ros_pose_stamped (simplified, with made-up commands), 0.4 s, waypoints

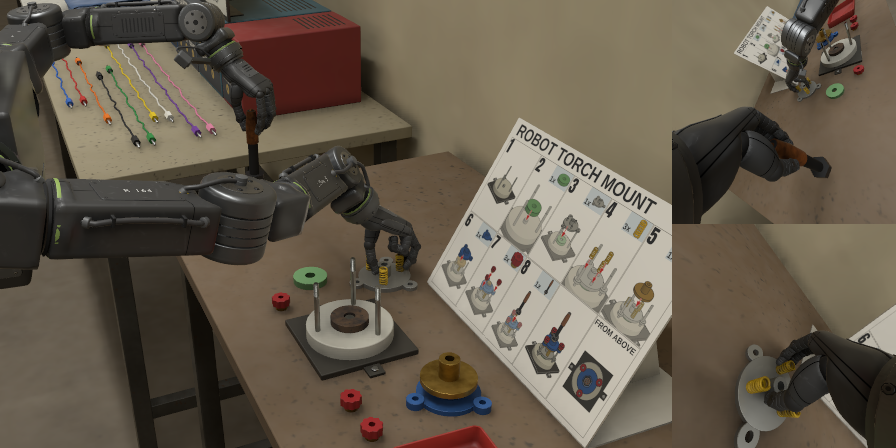R 637 93 24, 2 -13 -99, 99 13 0, 37, tips 13 12 105, 21 61 105, 5 63 105, -9 36 47, -18 35 43. L 463 361 190, 0 0 -100, -76 65 0, 15, tips 13 -24 105, 18 -53 106, 4 -50 105, -10 -45 102, -23 -46 92. Base. Camera 260 -1041 715, 22 86 -46, 97 -25 -2
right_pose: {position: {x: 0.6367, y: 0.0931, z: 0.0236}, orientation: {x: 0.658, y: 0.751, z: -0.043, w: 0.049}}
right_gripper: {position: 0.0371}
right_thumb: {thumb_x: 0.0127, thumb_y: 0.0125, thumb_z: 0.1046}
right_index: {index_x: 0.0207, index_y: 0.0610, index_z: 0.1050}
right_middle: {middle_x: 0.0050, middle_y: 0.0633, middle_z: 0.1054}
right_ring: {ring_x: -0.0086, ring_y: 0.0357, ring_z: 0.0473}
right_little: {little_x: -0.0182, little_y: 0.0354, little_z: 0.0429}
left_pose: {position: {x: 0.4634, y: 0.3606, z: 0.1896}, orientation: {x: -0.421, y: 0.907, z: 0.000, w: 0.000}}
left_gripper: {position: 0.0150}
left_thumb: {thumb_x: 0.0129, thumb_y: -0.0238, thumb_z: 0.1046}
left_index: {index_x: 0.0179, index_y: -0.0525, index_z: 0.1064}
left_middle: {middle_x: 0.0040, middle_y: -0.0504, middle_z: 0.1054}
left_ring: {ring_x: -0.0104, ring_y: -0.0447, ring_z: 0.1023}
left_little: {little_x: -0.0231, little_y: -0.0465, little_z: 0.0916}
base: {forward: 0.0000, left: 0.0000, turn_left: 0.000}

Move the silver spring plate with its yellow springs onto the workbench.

right_pose: {position: {x: 0.6366, y: 0.0926, z: 0.0225}, orientation: {x: 0.658, y: 0.751, z: -0.044, w: 0.049}}
right_gripper: {position: 0.0381}
right_thumb: {thumb_x: 0.0127, thumb_y: 0.0113, thumb_z: 0.1046}
right_index: {index_x: 0.0207, index_y: 0.0623, index_z: 0.1052}
right_middle: {middle_x: 0.0050, middle_y: 0.0644, middle_z: 0.1054}
right_ring: {ring_x: -0.0088, ring_y: 0.0350, ring_z: 0.0470}
right_little: {little_x: -0.0180, little_y: 0.0355, little_z: 0.0430}
left_pose: {position: {x: 0.4633, y: 0.3604, z: 0.1903}, orientation: {x: -0.421, y: 0.907, z: 0.000, w: 0.000}}
left_gripper: {position: 0.0000}
left_thumb: {thumb_x: 0.0145, thumb_y: -0.0378, thumb_z: 0.1006}
left_index: {index_x: 0.0172, index_y: -0.0388, index_z: 0.1015}
left_middle: {middle_x: 0.0040, middle_y: -0.0490, middle_z: 0.1052}
left_ring: {ring_x: -0.0104, ring_y: -0.0446, ring_z: 0.1023}
left_little: {little_x: -0.0230, little_y: -0.0465, little_z: 0.0916}
base: {forward: -0.0001, left: 0.0000, turn_left: 0.000}
